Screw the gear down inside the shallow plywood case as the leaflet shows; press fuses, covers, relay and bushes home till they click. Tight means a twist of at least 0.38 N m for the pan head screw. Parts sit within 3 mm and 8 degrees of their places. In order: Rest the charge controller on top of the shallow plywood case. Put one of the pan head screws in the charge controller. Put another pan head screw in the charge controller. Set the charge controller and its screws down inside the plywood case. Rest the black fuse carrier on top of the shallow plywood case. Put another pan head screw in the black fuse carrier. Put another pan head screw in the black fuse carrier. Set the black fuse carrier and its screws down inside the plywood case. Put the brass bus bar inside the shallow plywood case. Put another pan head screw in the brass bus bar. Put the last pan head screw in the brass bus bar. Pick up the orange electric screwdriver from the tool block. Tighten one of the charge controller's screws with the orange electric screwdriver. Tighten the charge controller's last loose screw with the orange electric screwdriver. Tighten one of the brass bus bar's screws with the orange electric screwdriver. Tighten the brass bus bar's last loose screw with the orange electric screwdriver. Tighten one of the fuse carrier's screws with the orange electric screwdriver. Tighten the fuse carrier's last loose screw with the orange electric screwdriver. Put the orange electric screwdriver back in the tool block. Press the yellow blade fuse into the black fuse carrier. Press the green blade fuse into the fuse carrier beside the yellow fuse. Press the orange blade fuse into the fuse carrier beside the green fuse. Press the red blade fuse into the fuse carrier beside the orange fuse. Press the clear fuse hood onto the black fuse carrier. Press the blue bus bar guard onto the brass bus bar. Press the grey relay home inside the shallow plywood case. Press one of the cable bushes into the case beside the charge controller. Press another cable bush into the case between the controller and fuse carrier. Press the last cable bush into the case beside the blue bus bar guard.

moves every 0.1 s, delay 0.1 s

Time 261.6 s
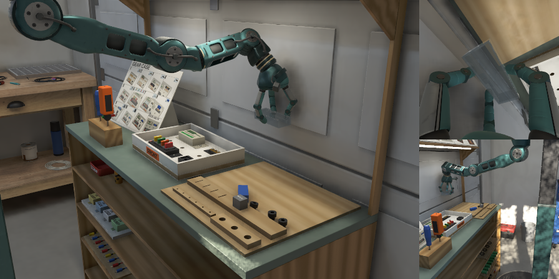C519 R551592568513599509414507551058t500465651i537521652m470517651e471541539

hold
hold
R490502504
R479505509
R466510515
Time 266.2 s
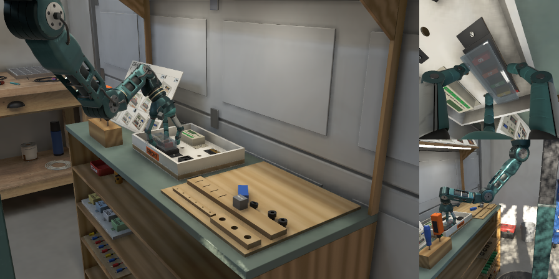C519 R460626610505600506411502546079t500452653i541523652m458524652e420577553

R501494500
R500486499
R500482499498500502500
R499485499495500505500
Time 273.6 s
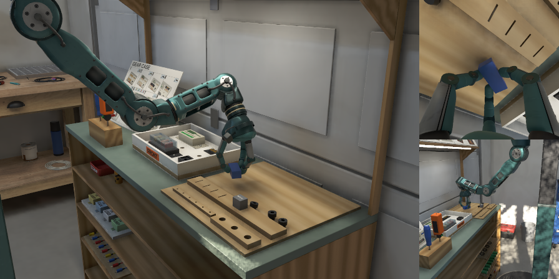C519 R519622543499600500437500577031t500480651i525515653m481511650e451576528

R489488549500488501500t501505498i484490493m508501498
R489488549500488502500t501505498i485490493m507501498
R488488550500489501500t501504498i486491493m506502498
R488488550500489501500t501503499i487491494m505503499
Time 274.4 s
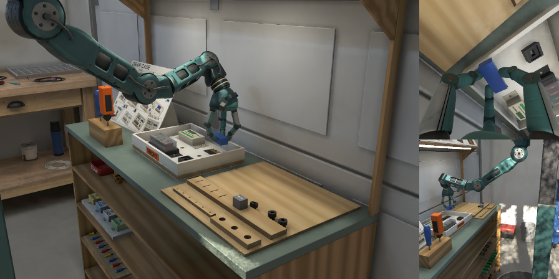C519 R509612585496600498415498552031t500479651i525514652m481511651e450561550

R494494525500495500500t501505498i484489493m508502498
R497496515501497500500t501504498i485490493m507503498
R499498506i486490494m506503499
R500500501t501503499i487491494m505503499
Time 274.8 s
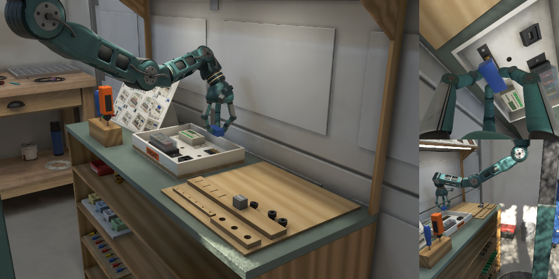C519 R507610595496600498411498546031t500479651i525515652m481511651e450556555

R500500500t501505498i485489493m507502498
Rt501505498i483489492m509502498
R500502500t501506498i484489492m508502498
R500509500t501505498i484489492m508503498e501508500
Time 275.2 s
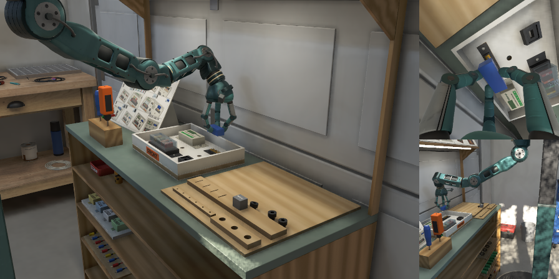C519 R507610595496600498411497546031t500479651i525514652m481511651e450556555

R500518499t501505498i484489492m508503498e501516500
R500523499t501505498i485489493m507503498e500519500
R501521500t501505498i485489493m507503498e500517501
R500519500t501504498i485490493m507503498e501517501
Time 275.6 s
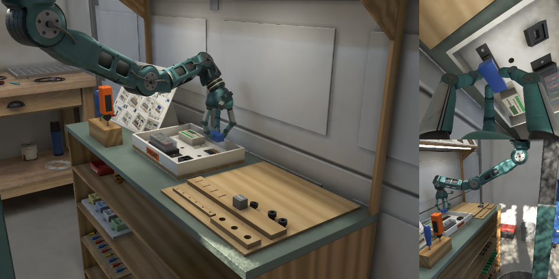C519 R507618595496600498411497546031t500479651i525514652m481511651e450563555

R500513500t501505498i485489493m508503498e500517501
Rt501505498i484489492m508502498e500512501
Rt501505498i484489492m508503498
Rt501505498i484489492m508503498
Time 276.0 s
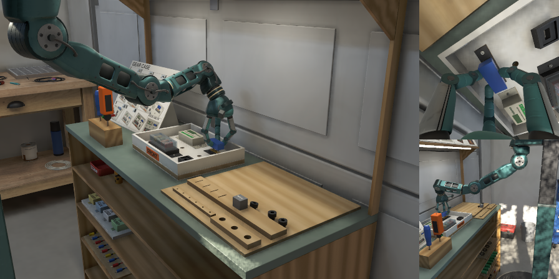C519 R507622595496600498411497546031t500479651i525514652m481511651e450568555

Rt501505498i484489492m508503498
Rt501505498i484489492m508503498
R499502500t501505498i484489492m508503498
R499507500500499499500t501505498i484489492m508503498
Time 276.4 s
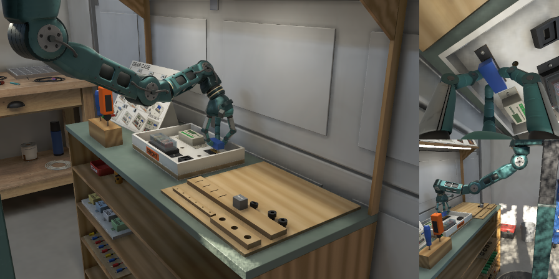C519 R507622595496600498411497546031t500479651i525514652m481511651e450568555

R499510500500498499500t501505498i484489492m508503498
R499512500t501505498i484489492m508503498
R499511500t501505498i484489492m508503498
R500510500t501505498i484489492m508503498
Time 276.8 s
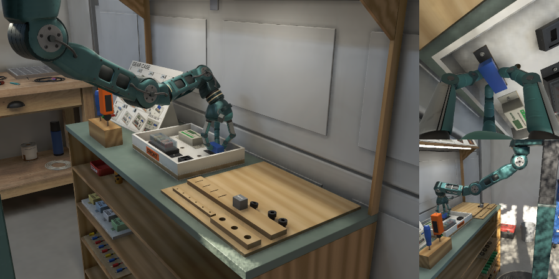C519 R507627595497600498410498544031t500480651i525514652m481511651e449570554

R500509500501500500500t501505498i484488492m508503498
Rt501505499i484488493m508503499
Rt501505499i484488493m508503499
Rt501505498i484488493m508503499
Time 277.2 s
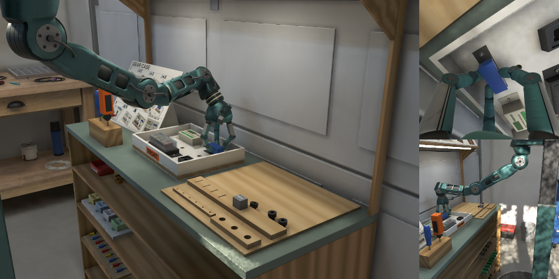C519 R507627595497600499410498544030t500480651i525515651m482511650e449570554

Rt501504498i484488493m507503498
R500506500t501504498i484488493m507504498
R500503500t501504498i484488493m507504498
R500501500t501504499i484488493m507504499
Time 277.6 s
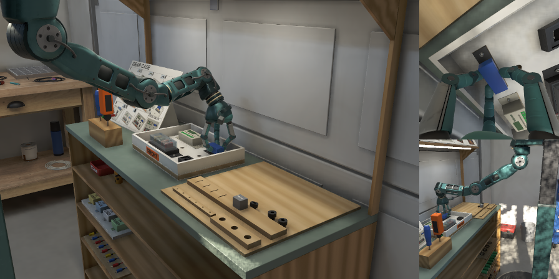C519 R507627595497600499410498544030t500480651i525515651m482511650e449570554

R500501500499500500500t501504499i484488493m507503499
R500503499t501505498i484488493m507503499
R500506499t501505498i484488493m508503499
R500508499t501505498i484488493m508503498
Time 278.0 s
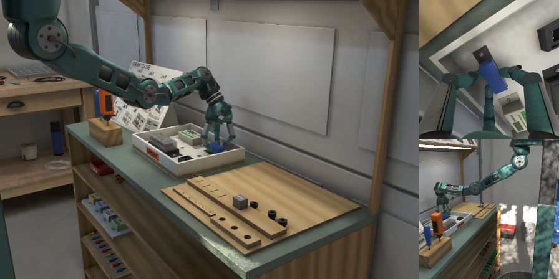C519 R507627595497600498410499544030t500480651i525515651m482510650e449570554

R500508499t501504498i484488493m507503498
Rt501504498i484488493m507504498
Rt501504499i484488493m507504499
Rt501504499i484488493m507504499
Rt501504499i484488493m507504499
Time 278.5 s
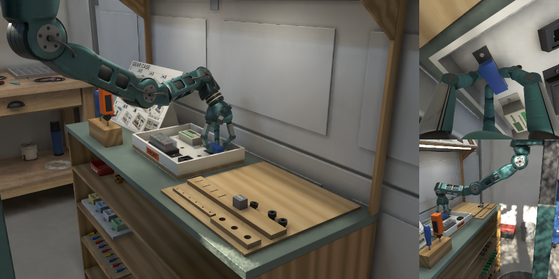C519 R507627595498600498410499544030t500480651i525515651m482510650e449570554

R500504499t501504498i484488493m507504499
R500502499t501504498i484488493m507504499
R501502500499500501500t501504498i484488493m507503499
R501503500498500501500t501504499i484488493m508503499
R500506499t501504499i484488493m507503499
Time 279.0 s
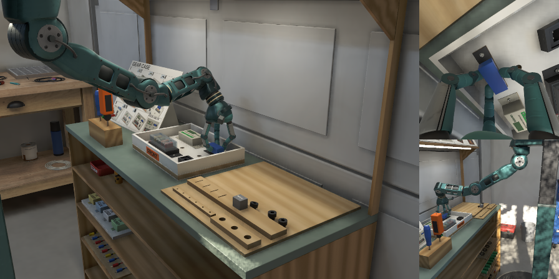C519 R507627595497600497410498544030t500480651i525515651m482511650e450568555

R500509499t501504499i484488493m507503499
Rt501504498i484488493m507504498
Rt501504498i484488493m507504498
Rt501504498i484488493m507504498
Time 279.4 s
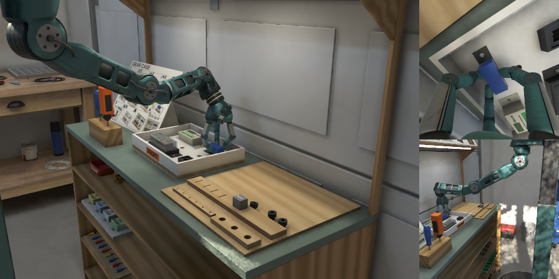C519 R507627595497600497410499544030t500481650i525515651m482510650e450568555

Rt501504499i484488493m507504499
R500507499t501504499i484488493m507504499
R500504499t501504499i484488493m507504499
R500502499t501504499i484488493m507504499
Rt501504499i484488493m507503499
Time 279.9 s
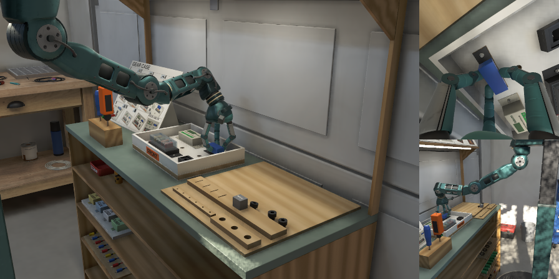C519 R507627595497600497410498544030t500480651i525515651m482511650e450568555

R500504499499501500500t501504498i484488493m508503499
R500507499t501504498i484488493m507503499
R500509499t501504498i484488493m507504498
Rt501504499i484488493m507504499
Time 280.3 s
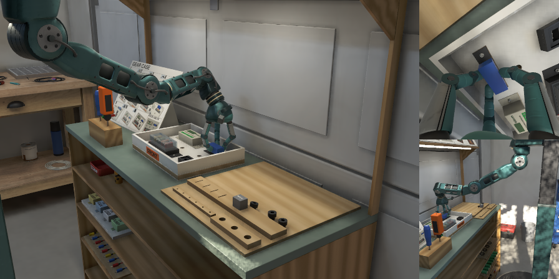C519 R507628595497600496411499545030t500480650i525515651m482510650e450567556

Rt501504499i484488493m507504499
Rt501504499i484488493m507504499
Rt501504499i484488493m507504499
Rt501504499i484488493m507504499
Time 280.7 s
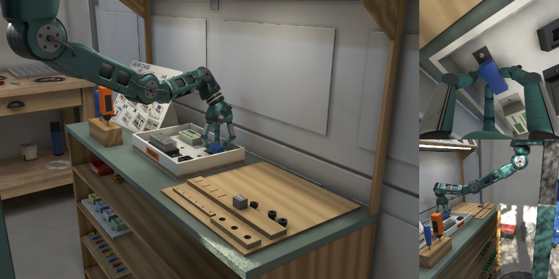C519 R507628595497600496411499545030t500481651i525515651m482510650e450567556

R500505499t501504499i484488493m507504499
R500502499t501504499i484488493m507504499
R501502499499500501500t501504498i484488493m507504498
R500504499t501504498i484488493m507504498
R500507499t501504498i484488493m507504498
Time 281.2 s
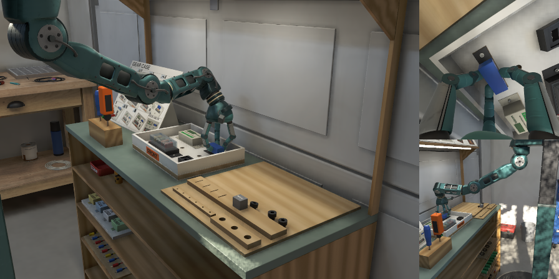C519 R507627595496600495410499545030t500481650i525515651m482510650e450567556

R500509499t501504499i484488493m507504499
R500509499t501504499i484488493m507504499
Rt501504499i484488493m507504499
Rt501504499i484488493m507504499
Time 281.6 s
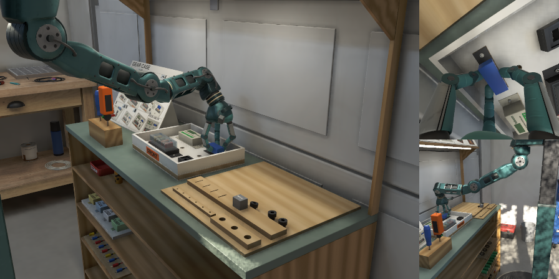C519 R507628595496600495411499545030t500481650i525515651m482510650e450566556

Rt501504498i484488493m507504499
R500508499t501504498i484488493m507504499
R500504499t501504498i484488493m507504499
R500502499t501504499i484488493m507504499
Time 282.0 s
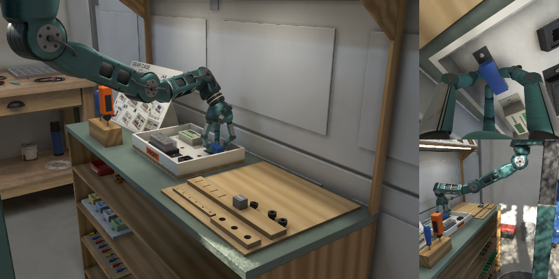C519 R507628595496600495411499545030t500481650i525515651m482510650e450566556

Rt501504499i484488493m507504499
R500503499t501504499i484488493m507504499
R500507499t501504499i484488493m507504499
R500509499t501504499i484488494m507504499
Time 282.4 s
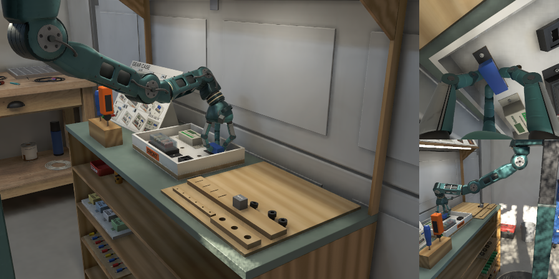C519 R507628595496600495411499545030t500481651i525515651m482510650e450566556

R500509499t501504499i484488494m507504499
Rt501504499i484488494m507504499
R500509499499500501500t501504498i484488493m507504499
Rt501504498i483488493m507504499
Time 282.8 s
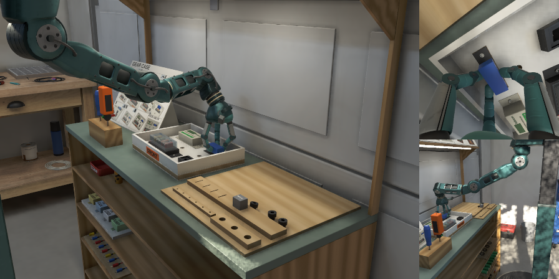C519 R507628595496600495411499545029t500481651i526515651m482510650e450565556

Rt501504499i483488493m507504499
R500507499t501503499i483488493m507504499
R500504499t501504499i483488493m507504499
R500502499t501504499i483488493m507504499
Rt501504499i483488493m507504499
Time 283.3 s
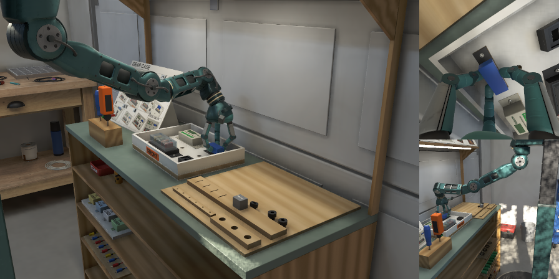C519 R507628595496600495411499545030t500481651i525515651m482510650e450566556

R500504499t501504498i483488493m507504498
R500507499t501504498i483488493m507504498
R500509499t501504498i483488493m507504498
R500509499t501504499i483488493m507504499
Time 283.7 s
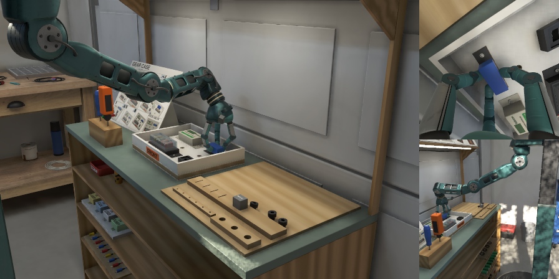C519 R507628595496600495411499545029t500481650i526515651m482510650e451565556

Rt501503499i483488493m507504499
Rt501503499i483488493m507504499
Rt501503499i483488493m507504499
R500507499t501503499i483488493m507504499
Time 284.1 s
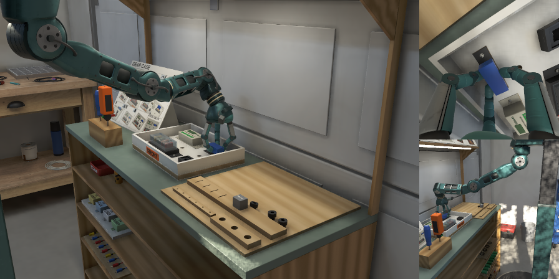C519 R507628595496600495410499545029t500481650i526515651m482510650e451565556

R500505499t501503499i483488493m507504499
R500502499t501503499i483488493m507504499
R500499500t501503499i483488493m507504499
R499497500t501504499i483488493m507504499
Rt501504499i483488493m507504499
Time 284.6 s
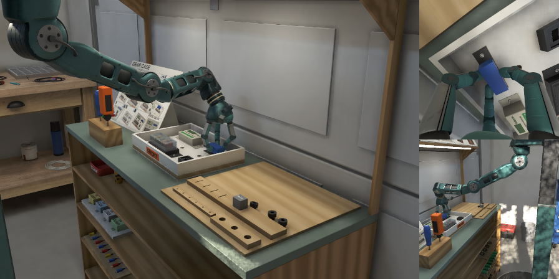C519 R507627595496600495411498545030t500481651i526515652m482510650e450566556

Rt501504499i483488493m507504499
Rt501504499i483488493m507504499
Rt501504498i483488492m507504498
R501500500502499499500t501503499i485489494m506504499
